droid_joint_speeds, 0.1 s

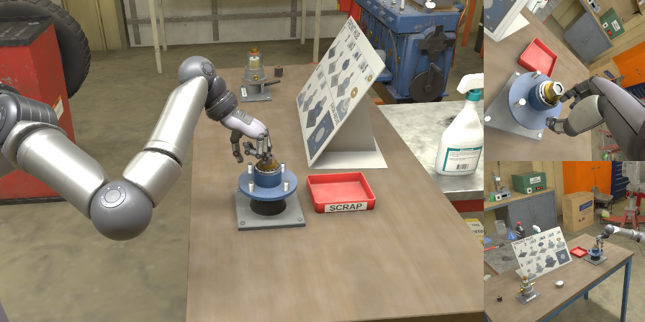R joints 143 108 58 122 49 108 -106, 353 -462 136, 0 0 -100, 35 -94 0, 21, tips 13 16 104, 13 62 105, 5 36 62, -9 34 55. Torso joints 741. Base. Camera -306 -914 619, 69 50 -52, 57 -82 -3

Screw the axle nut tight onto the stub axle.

[0.00, -0.42, -0.24, -0.40, 0.13, -0.27, 0.18, 0.74, 0.000, 0.000, 0.000, -0.005, 0.030, 0.008, 0.000, 0.000, 0.000, 0.000, 0.000, 0.000, 0.000, 0.000, 0.000, 0.00]
